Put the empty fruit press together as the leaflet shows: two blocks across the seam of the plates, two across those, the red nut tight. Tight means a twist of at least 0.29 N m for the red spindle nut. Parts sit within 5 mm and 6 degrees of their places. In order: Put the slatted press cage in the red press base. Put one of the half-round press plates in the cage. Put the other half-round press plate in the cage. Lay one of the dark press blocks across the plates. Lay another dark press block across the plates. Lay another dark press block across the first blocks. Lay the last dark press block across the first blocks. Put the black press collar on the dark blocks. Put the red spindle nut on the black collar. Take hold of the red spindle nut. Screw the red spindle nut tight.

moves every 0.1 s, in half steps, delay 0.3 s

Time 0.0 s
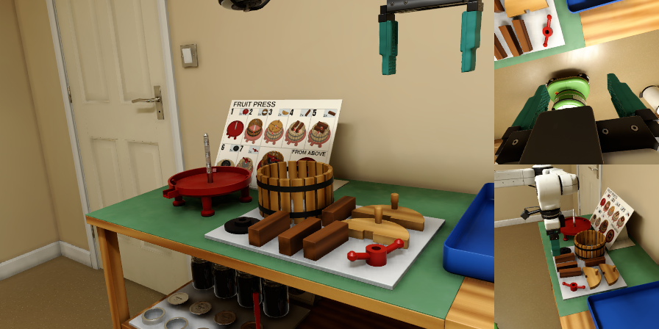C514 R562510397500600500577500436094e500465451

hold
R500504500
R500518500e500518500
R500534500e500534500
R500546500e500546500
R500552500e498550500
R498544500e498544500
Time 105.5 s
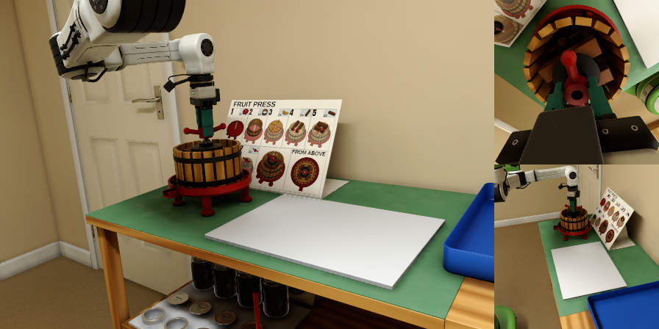C514 R467549539500600500529500404038e410491480

R500498500500566500500
R500498500500526500500
hold
hold
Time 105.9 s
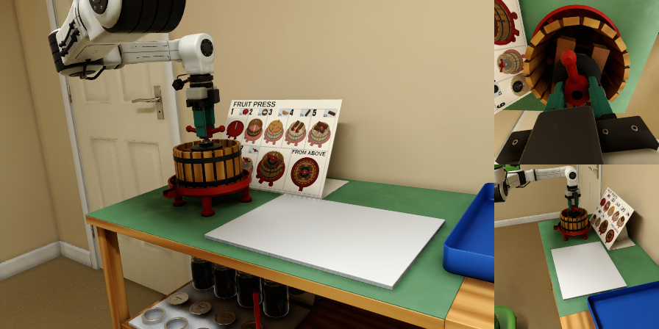C514 R467549539500600500452500413038e409489480

R502500500500500500510
R502500500500500500508
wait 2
R500500500
hold
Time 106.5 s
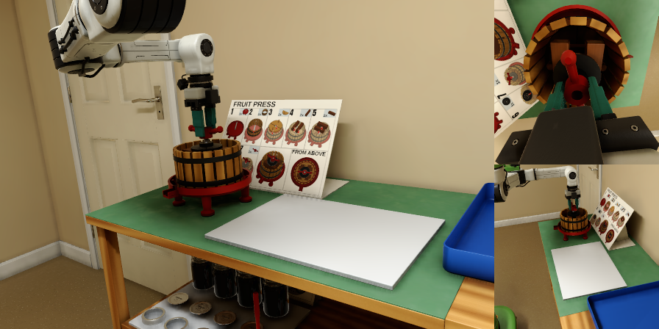C514 R467549539500600500442500419038e409488480

hold
hold
R500484500
R500468498e500498500
R496462496
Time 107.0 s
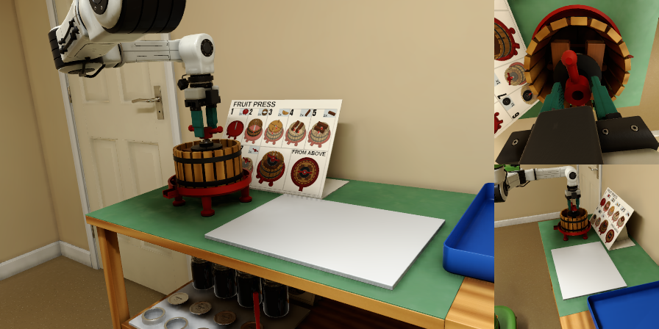C514 R467549539500600500442500419046e409488480

R488468494500500500460e492502494
R480478491500500500460
R476492489498500500460
R474498487
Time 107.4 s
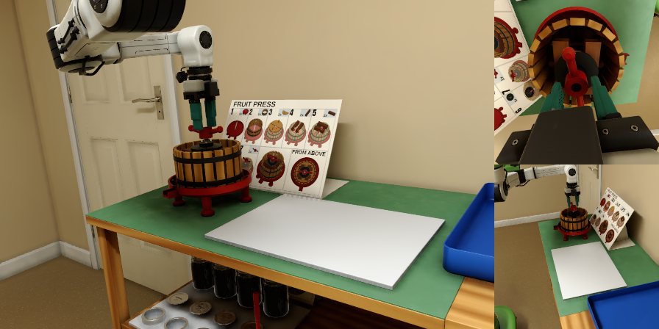C514 R467543539500600500442500419046e409487480

R474500485500500500460
R474500485500500500467
R474502487
R480514491
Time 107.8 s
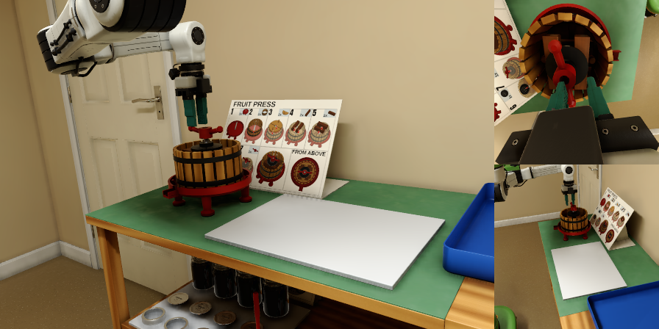C514 R462541536500600500442500419029e405488477

R488526494
R496532496
R498530498
R498518500
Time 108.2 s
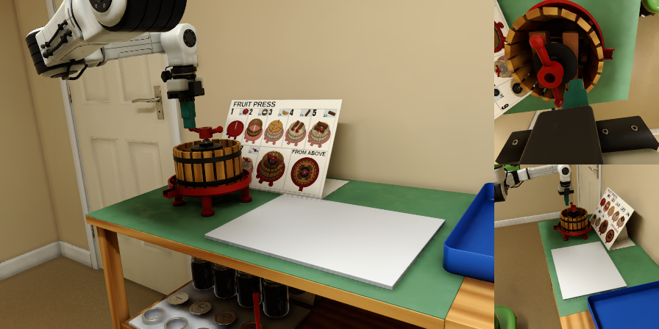C514 R457543534500600500442500419000e401489473

hold
hold
hold
R493500526500484500500
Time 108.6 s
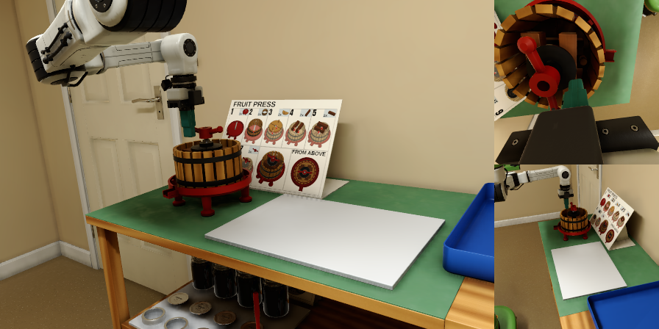C514 R456549534500600500442500419000e401493472

R492500556500468500500
R516500577500462500500e553490546
R550500582502462502500e576486560
R584500557502462502500e580494554
R604500511502460500500e565504538
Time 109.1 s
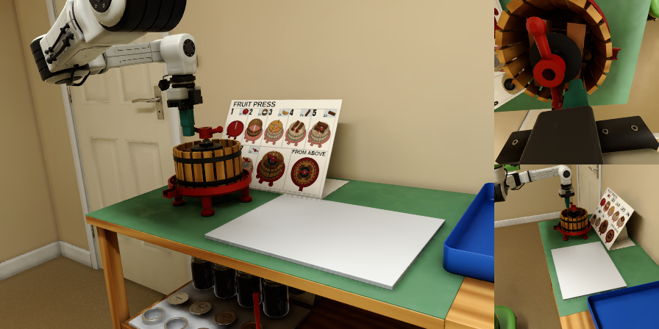C514 R455549539500600499451500413000e404492475

R593500463502460500500e528510513
R568502420500462500500e492516492
R519502401500462500500e453522467
R471500401500462500500e429522450
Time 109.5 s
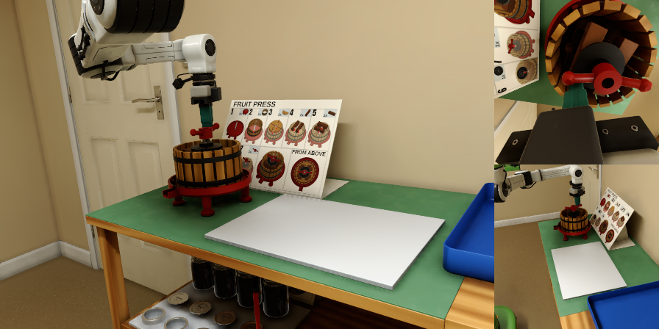C514 R470549550500600500478500402000e419491486

R426500430500460498500e418518438
R401500469498460500500
R399502519498462500500
R420502566498462500500
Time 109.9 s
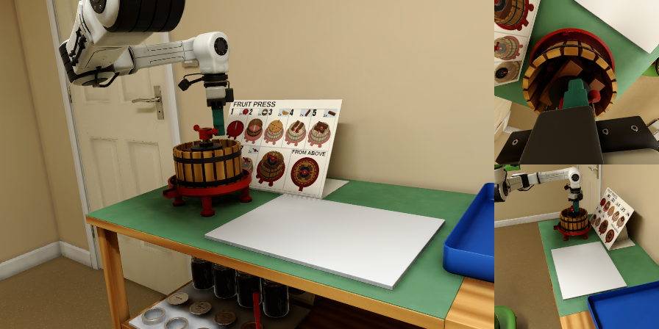C514 R476549532500600500506501400000e411495480

R461502595498462500500
R509500602500462502500e566482558
R562500582502462502500e582486562
R591500549504460502500e580492554
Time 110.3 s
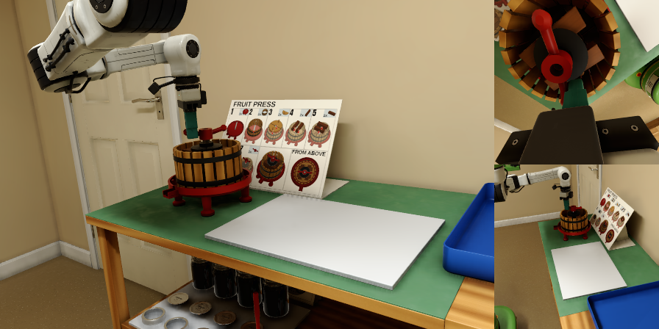C514 R457549534500600500534500406000e402496472

R602500497502462500500e555504532
R592500451502462500500e522514509
R555500414502462500500e480522483
R509500396500462500500
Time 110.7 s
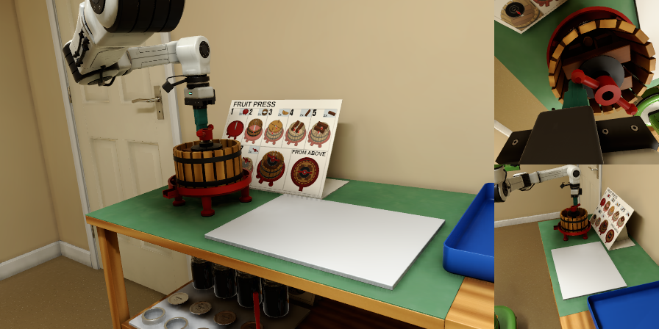C514 R466550550500600499560500420000e417494484

R455500409500460498500
R420502436498460498500
R400502485498462500500
R403502529498462500500e467496473
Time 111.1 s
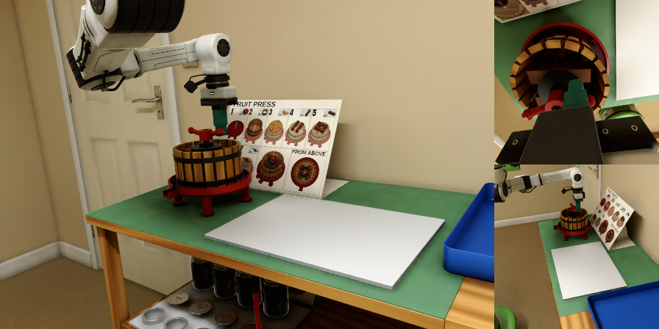C514 R478550535499600501580501440000e415498482

R432502576498460500500e504482510
R471500601498462500500e543480543
R527500597500462502500e572480562
R568500576502462502500e584486563
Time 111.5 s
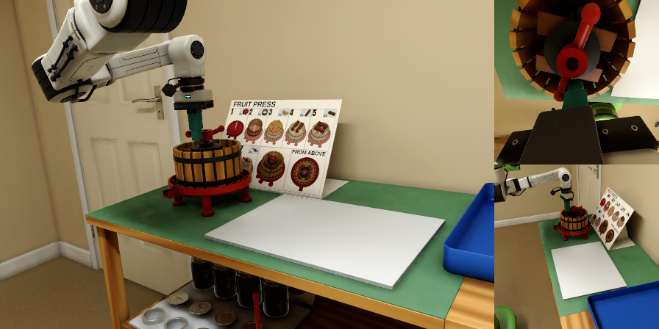C514 R460550531500600501593500465000e403501471

R597500533502462502500e573496546
R602500487502462500500e549508525
R584500438502462500500e510522498
R547500405500462500500
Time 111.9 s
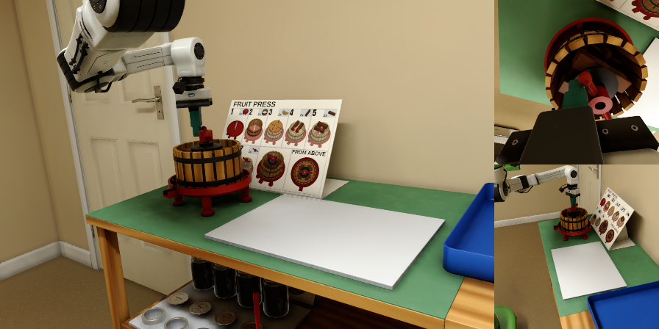C514 R463551549500600499600500492000e416498482

R495502398500462498500
R447500412500460500500e422518442
R411500449498462500500e418490444
R396500493498462500500e435488452
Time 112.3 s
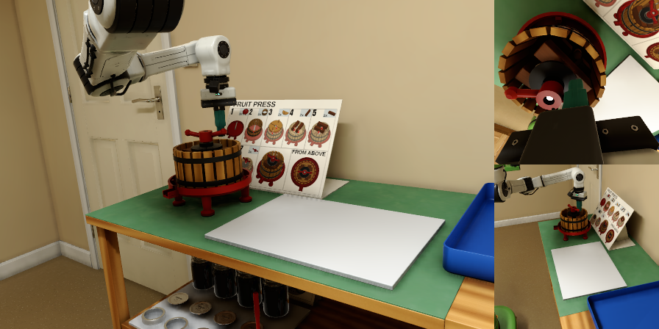C514 R478551539500600500598500521000e419501483

R409502545498460500500e473490481
R439502584500460500500e512484516
R489500602500462500500e549480547
R537500595500462500500e576480564
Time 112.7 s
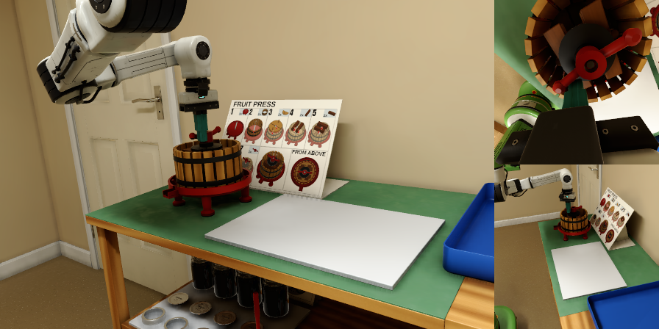C514 R463551529500600500588500548000e404503471

R578500564500462502500
R599500525502462502500
R586500485502462500500
R559500464502464500500
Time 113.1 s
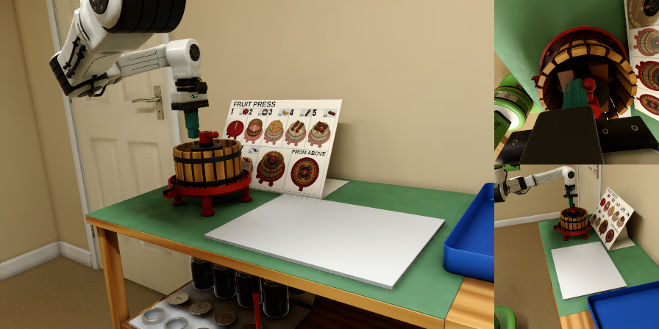C514 R459552547501600499571500571000e412499479

R529500471502478500500
hold
hold
hold
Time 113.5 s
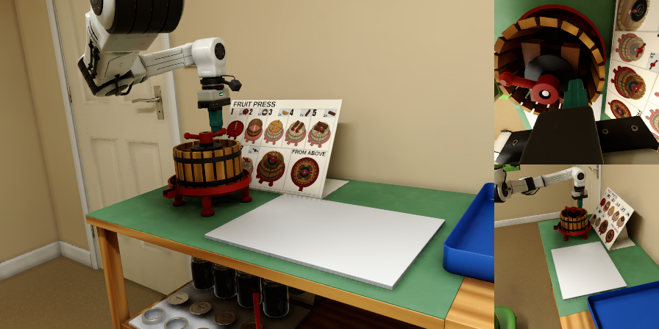C514 R475552547500600500548500588000e422501485

R500484502
R496468504500502500540e496474506
R492464502500504500540e492474504
R488470498500504500540
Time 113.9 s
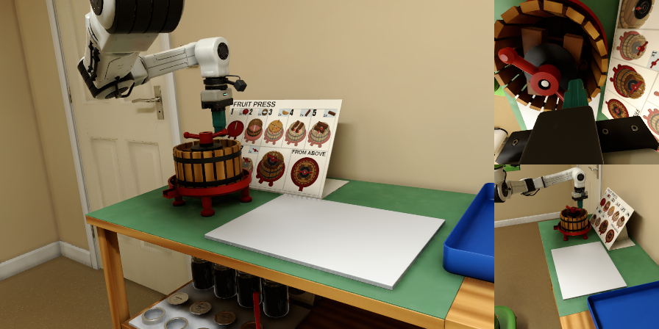C514 R477552546500600500546500589000e422502484

R486482492500502500540
R482492485500502500540
R480500483500502500540
R482500485500502500535
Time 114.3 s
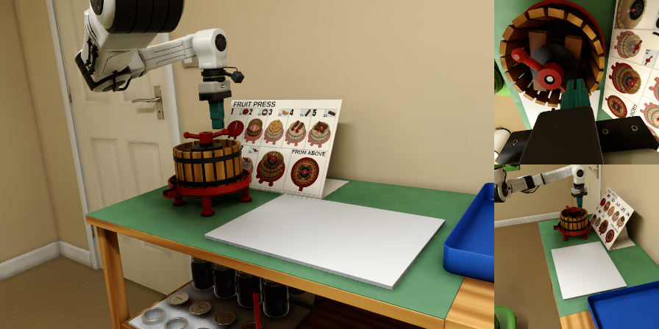C514 R476545546500600500548500588007e421498485

R482500485
R482500483498502500500
R482502483
R482504485500502500500
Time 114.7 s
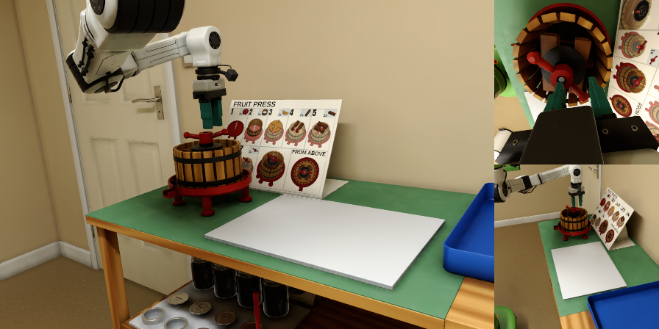C514 R472545543500600500549500587043e417499482

R488516492
R494530496
R498534498
R500530500500506500500e500508496
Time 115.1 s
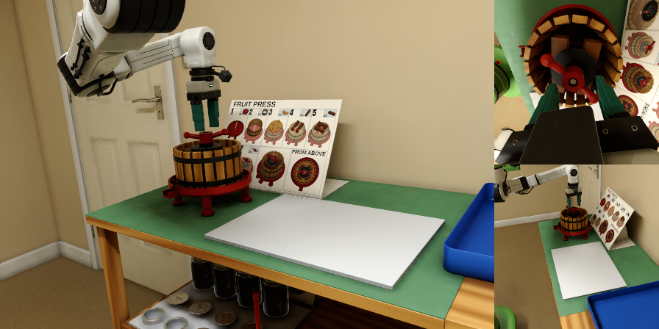C514 R468545540500600500550500587060e413500480

R500518500500534500500e498496500
R500506500500564500500e496488502
R500500500500578500500
R500498498500582500500
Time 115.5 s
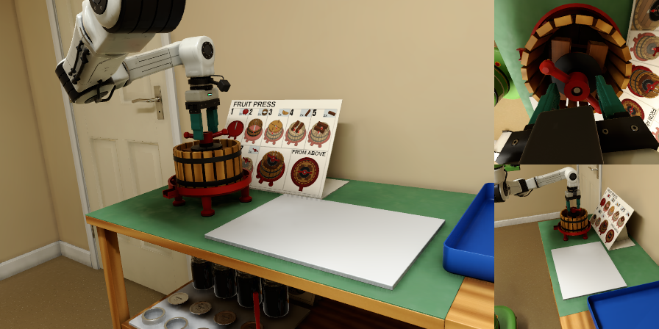C514 R467552539500600500551500586060e413503478

R500498498500582500500
R500498500500580500500e496486502
R500500500500568500500
R500500500500554500500
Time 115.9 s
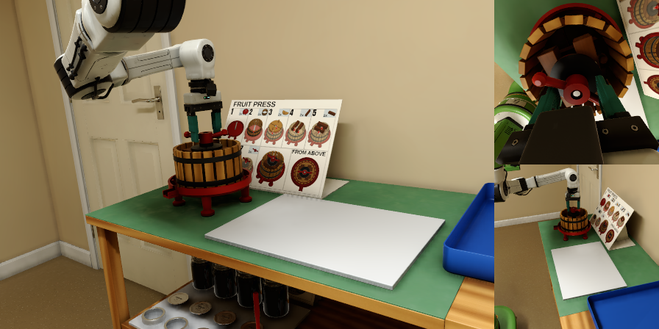C514 R467553539500600500588500548060e412501478

R500500500500540500500
R500500500500532500500e498490502
R500500500500528500500
R500498500500524500500
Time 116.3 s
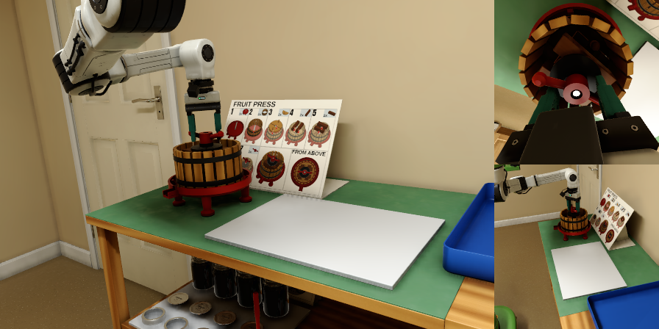C514 R467553539500600500600500500060e411499479

R500498500500516500500
R500500500500500500500
hold
hold
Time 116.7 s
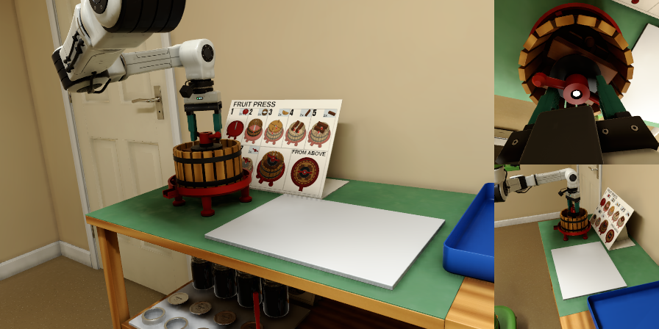C514 R467553539500600500598500481061e411498479

hold
hold
R500486500500494500515
R500470500500490500500
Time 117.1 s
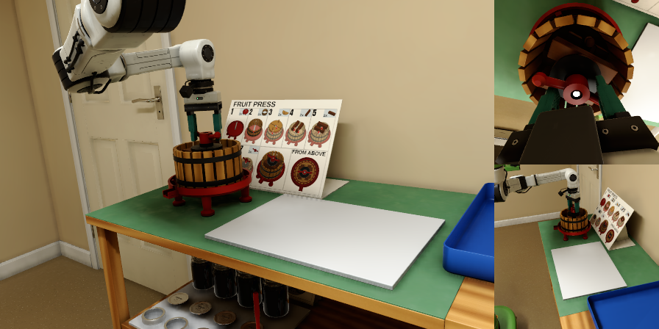C514 R467553539500600500598500481060e411498479

R500444498500492500500
R498422494
R487408482e478452495
R473408467e466452485
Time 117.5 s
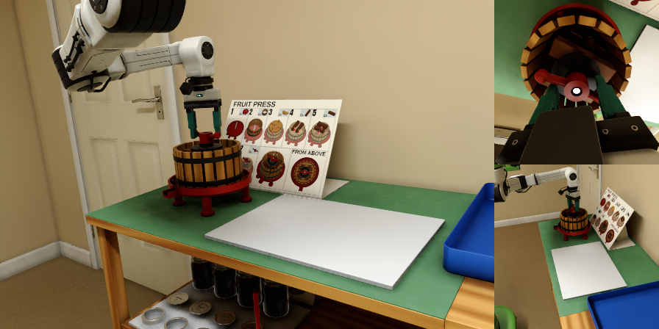C514 R467550539500600500599500485060e411497479

R467414459e465468479
R469426459e471484479
R475446467e478494483
R483464479e490498492
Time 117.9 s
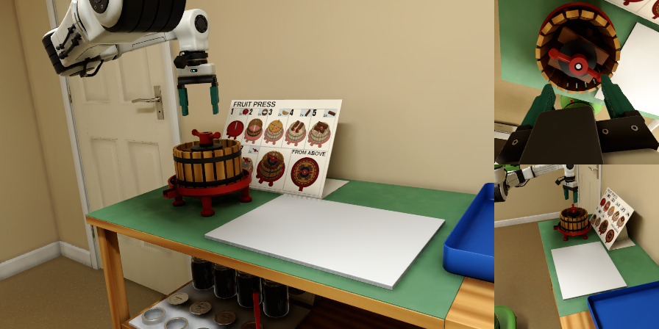C514 R464532535500600500599500486075e407488478

R492482490
hold
hold
hold
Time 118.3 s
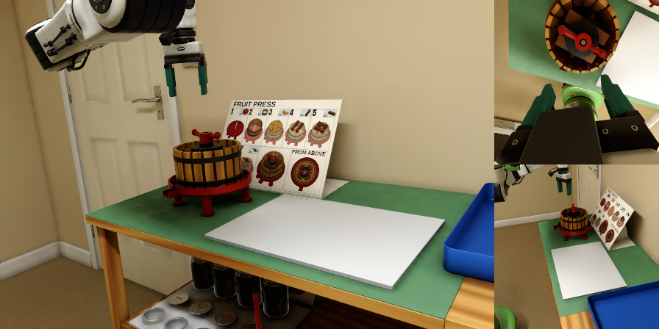C514 R459519529500600500599500486075e402486475

hold
hold
hold
hold
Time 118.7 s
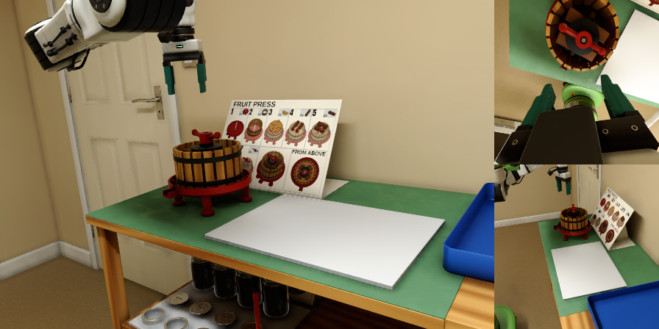C514 R459519528500600500599500486075e402485474

hold
hold
hold
hold
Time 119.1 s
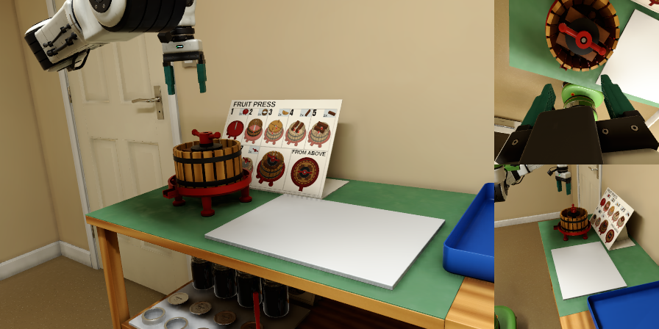C514 R459519528500600500599500486075e402485474

done
